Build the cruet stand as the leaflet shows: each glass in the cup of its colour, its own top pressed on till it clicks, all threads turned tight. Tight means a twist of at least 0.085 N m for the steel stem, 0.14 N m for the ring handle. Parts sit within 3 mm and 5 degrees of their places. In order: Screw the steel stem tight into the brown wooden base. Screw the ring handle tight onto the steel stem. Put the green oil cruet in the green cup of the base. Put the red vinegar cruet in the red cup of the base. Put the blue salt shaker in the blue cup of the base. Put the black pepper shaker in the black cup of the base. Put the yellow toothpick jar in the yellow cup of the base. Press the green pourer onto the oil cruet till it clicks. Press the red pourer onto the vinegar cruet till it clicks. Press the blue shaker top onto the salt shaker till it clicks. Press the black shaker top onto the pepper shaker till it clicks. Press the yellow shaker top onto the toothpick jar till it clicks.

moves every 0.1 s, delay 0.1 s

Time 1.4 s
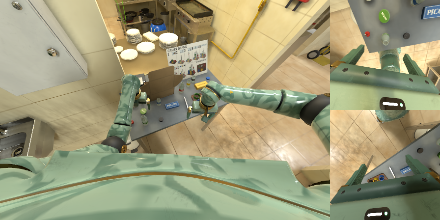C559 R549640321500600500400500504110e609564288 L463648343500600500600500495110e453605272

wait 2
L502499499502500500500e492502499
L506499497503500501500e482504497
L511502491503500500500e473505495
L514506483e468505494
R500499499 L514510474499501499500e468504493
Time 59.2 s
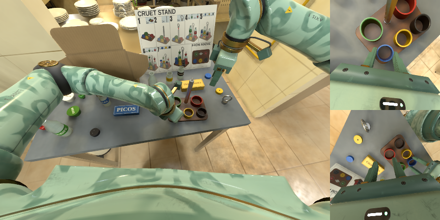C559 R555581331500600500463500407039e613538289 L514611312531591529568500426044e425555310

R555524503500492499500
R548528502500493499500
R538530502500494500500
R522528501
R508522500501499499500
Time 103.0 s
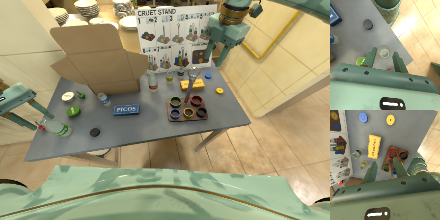C559 R547567345499600500557500418045e600520296 L394591293530591473434500425046e362533237

hold
L500499500500500500460
L500499499500500500460
L500499499500500500466
hold
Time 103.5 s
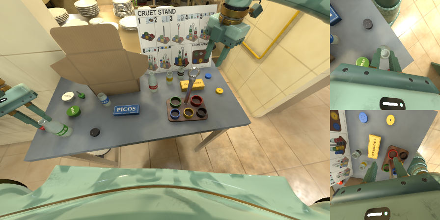C559 R547567345499600500557500418045e600520296 L394591293530591473434500425023e362533237

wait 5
L501498499
hold
L500499500
hold
L500497500
L502487500
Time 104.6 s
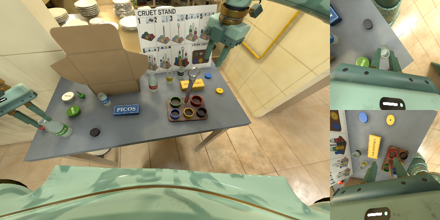C559 R547567345499600500557500418045e600520296 L394591293530591473434500425023e362533237

L507476501501499500500
L526475507501496500500
L545480513500494500500
L557485517499493500500
L561487518500492499500
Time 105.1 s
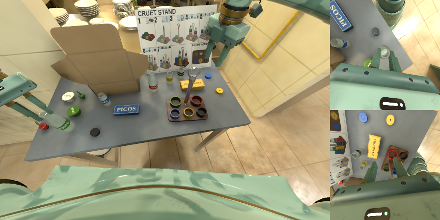C559 R547567345499600500557500418045e600520296 L405581296531592475438500422023e362533241

L562488518500491499500e508500543
Re500503501 L562487518500491499500e512497546
L563487519501491500500e517497551
R501501500 L562488519501491500500e522495551
L562488519500491499500
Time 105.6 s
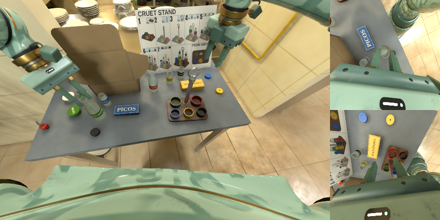C559 R547567345499600500557500418045e600521297 L439575306534592480451499413023e368534267

L562487518500491499500
L562487518501491499500
L563488520501491498500
L563488520500491498500
L562488519500491499500
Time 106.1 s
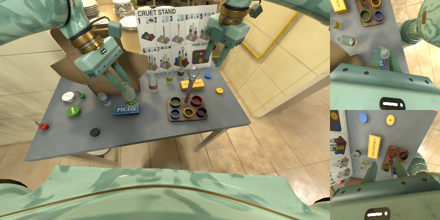C559 R547567345499600500557500418045e600521296 L473568316537592486466500406023e387529293

L563491519501491499500
L562497518501492499500
L556512516501495499500
L547526514501497499500e542513516
L531529509e526514509
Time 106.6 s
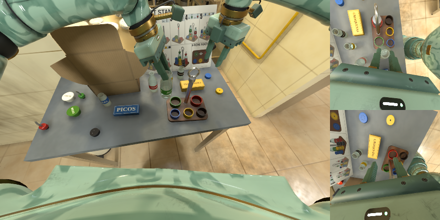C559 R547567345499600500557500418045e600521296 L506567325539592491479499402023e415526310

L515523505
L505512502
L501505501
hold
hold
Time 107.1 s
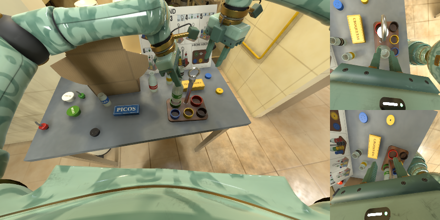C559 R547567345499600500557500418045e600521296 L516577328540591492480500402023e424531312

hold
hold
L500502500
L500504500
L499505500
L499505500
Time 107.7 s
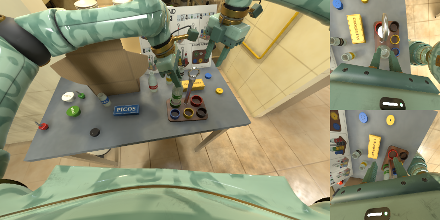C559 R547567345499600500557500418045e600521296 L516579328540591492480500402023e424532312

L499505500
L499504501
L499504501
L500505500
L500505499
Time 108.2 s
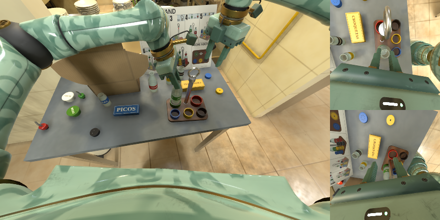C559 R547567345499600500557500418045e600521296 L515582328540591492480500402023e423534312

L500505499
L500505499
L500504499
L500504500
L500505500
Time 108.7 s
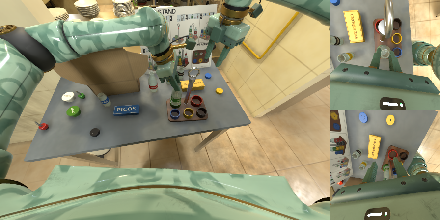C559 R547567345499600500557500418045e600521296 L515585328540591492480500402023e423536312

L500505500
L500505499
L500505499
L500504500
L499503500
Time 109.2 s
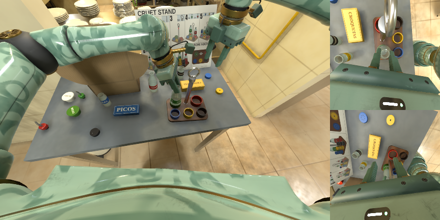C559 R547567345499600500557500418045e600521296 L515588328540591492480500402023e423538312

L500502499
hold
L500499500
hold
hold
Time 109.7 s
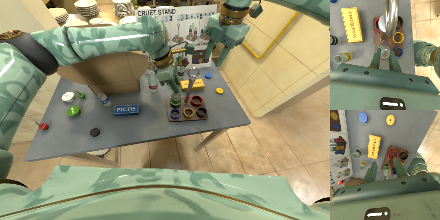C559 R547567345499600500557500418045e600521296 L515588328540591492480500402023e423538312

hold
hold
hold
L500500499500500500511
hold
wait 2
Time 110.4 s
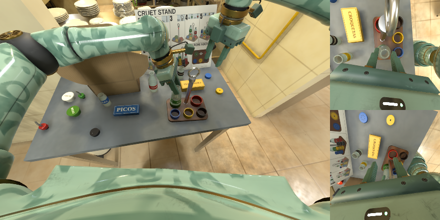C559 R547567345499600500557500418045e600521296 L515588328540591492480500402034e423538312

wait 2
R494499500501492501500 L497487499
R487499501503484502500 L491474497
R480498502505477503500 L475466493499499501500
R475498503506471503500 L461466489498495502500
R473498503506469503500 L452477489496486505500
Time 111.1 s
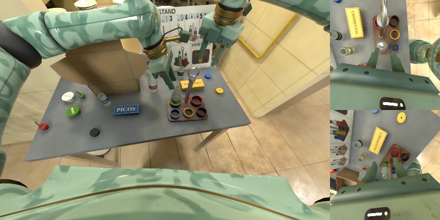C559 R540567346495600504577506437045e598521297 L508577327539592492482499402034e418533311

R473499503506469503500 L449492489494477508500
R474499504506469503500 L450502489492473509500
R474498503507468503500 L451506490491471510500
R474498503508469503500 L452507490492470510500
R474498502508469503500 L453508490493469510524
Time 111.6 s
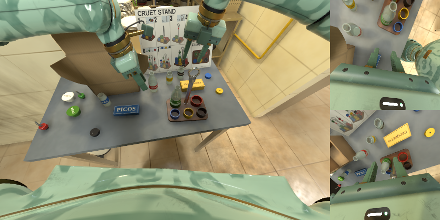C559 R524566348484598511599516500045e592522301 L478575321527596497535488407034e395522298

R474498502509469502500 L452508490494468509500
R474498503510469502500 L451508490495468509500
R474498503510470502500 L452508490495469510500
R474498503511470501500 L452507491496469510500
R474498503512470501500 L453507491497469509500
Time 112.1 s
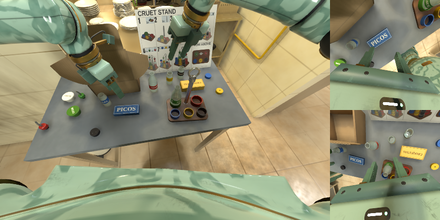C559 R511566350474595515584514552045e587522303 L455579317513599500579490439058e383519287

R473499503512470501500 L454507490498470509500
R469504504511472501500 L464506492498476507500
R466511506509476501500 L476504495499483505500
R462523509506485501500 L487502497499491503500
R463532510503494501500
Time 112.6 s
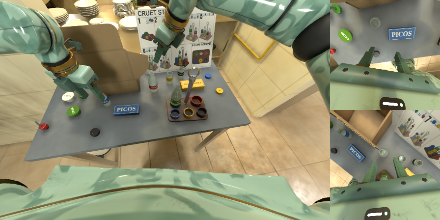C559 R492571353464592518545501589045e573527307 L435582313501600500598500480058e374520274

R476531506
R491524502
R499514500
hold
hold
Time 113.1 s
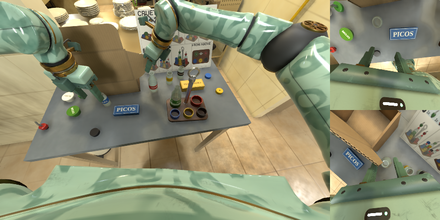C559 R485582355463591518544500590045e567533308 L435582313500600500598500480058e374520274

R500500500
hold
hold
hold
R501510496
R503520494
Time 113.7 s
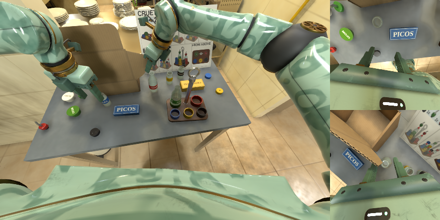C559 R485584355463591518544500590045e568534308 L435582313500600500598500480058e374520275

R503522496
R501519499
R500511500
hold
hold
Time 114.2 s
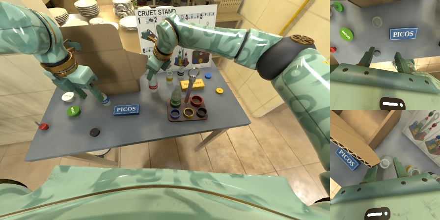C559 R486592354463591518544500590045e569539308 L435582313500600500598500480058e374520274

R500500499500500500460
R500500500500500500460
R500500500500500500460
hold
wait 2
R503487498 L494502514505494501500
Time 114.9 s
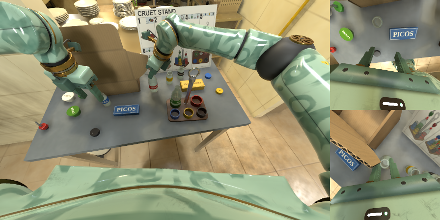C559 R486592354463591518544500590023e569539308 L435582313500600500598500480058e374520274

R507474497 L488505530510487500500
R515461496 L484511539514483499500
R523453495 L483517541515483499500e499508500
R531452499 L489521526510489500500
R538458507 L496522510
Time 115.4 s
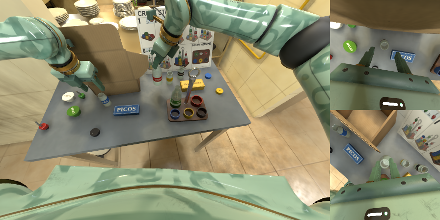C559 R496572353463591518545500589023e578527306 L428590331498598520600501505058e373524275

R543472520 L500515501
R546485531 L500505500
R547494534
R547498531
R545499513
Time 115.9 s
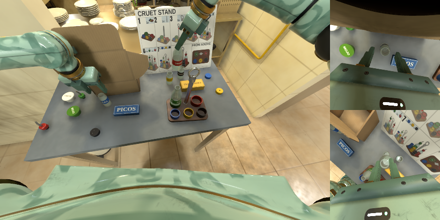C559 R518564366463591517544501590023e586523303 L428594332498598521600501506058e373526275

R541499492501501499500
R530498468
R520499450
R513505443
R511512443e535512475 L500500499
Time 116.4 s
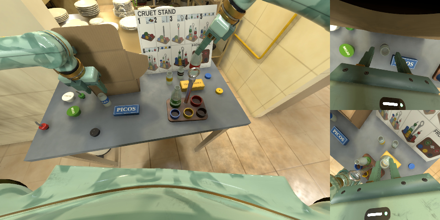C559 R536565350464591520545499589023e609525291 L428594332498598521600501506058e373526275

R511521450
R510528458
R506527472
R502521486
R500512495
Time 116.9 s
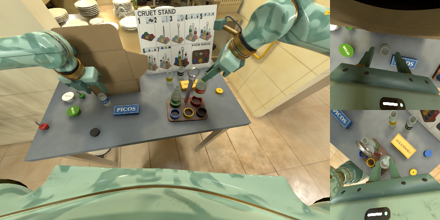C559 R540577331464591519545500589023e620533282 L428594331498598521600501506058e373526275

hold
R500500499
hold
R500499499
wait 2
R500500499
R500503499
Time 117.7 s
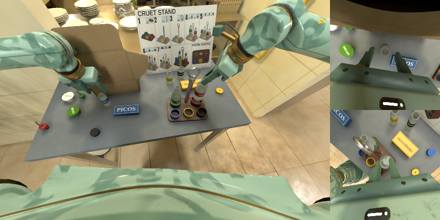C559 R540578331464591518545500589023e620533281 L428594331498598521600501506058e373526275

R500505498
R500505498
R500504498
R500504498
R500505499
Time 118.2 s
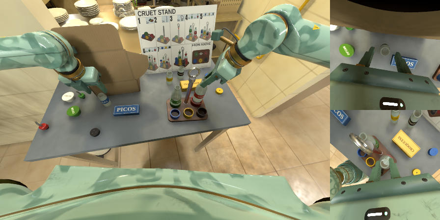C559 R540581330464591518545500589023e620534281 L428594331498598521600501506058e373526275

R500505500
R500505500
R500505499
R501505499
R501505499
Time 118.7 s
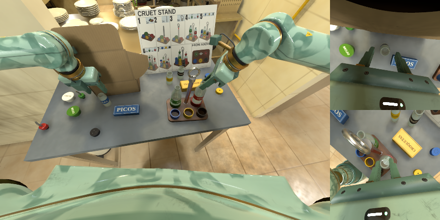C559 R540585330464591518545500589023e621536281 L428594331498598521600501506058e373526275

R500505499
R500505499
R500504500
R500504500
R500504500
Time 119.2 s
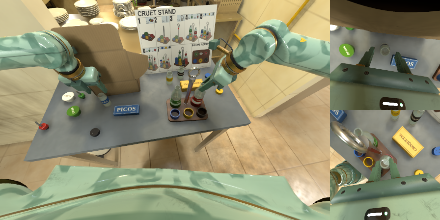C559 R540588330464591518545500589023e621538281 L428594331498598521600501506058e373526275

R500504499
R500502499
hold
hold
R500501500500500500511 L501507499500499499500
L502515499
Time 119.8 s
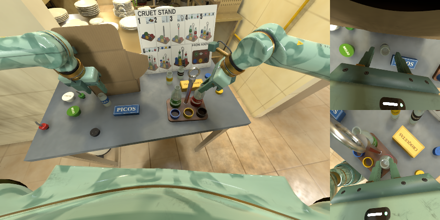C559 R540589330464591519545500589024e621538281 L428594331498598521600500506058e373526275

L501520499
L500521500
R500499499 L500519500
L500515499
L500508499
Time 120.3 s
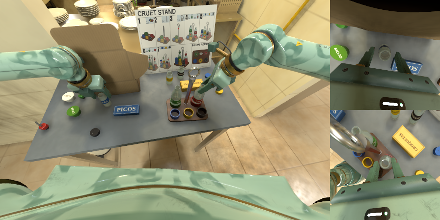C559 R540589330464591519545500589034e621538281 L429604331499598521600500507058e374530277

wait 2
L500499499500500500460
L500499500500500500460
L500499500500500500460
hold
L500500499500500500460
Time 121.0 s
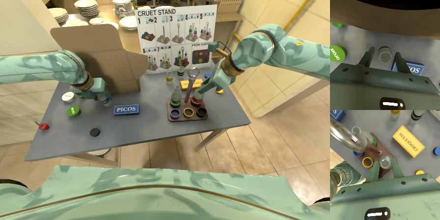C559 R540589330464591519545500589034e621538281 L429606331499598521600500507046e374530277

L500500499500500500490
L500500499500500500490
L500500500500500500490
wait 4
R500487502 L501488499
R501473506 L505478498
R505461516 L521477495
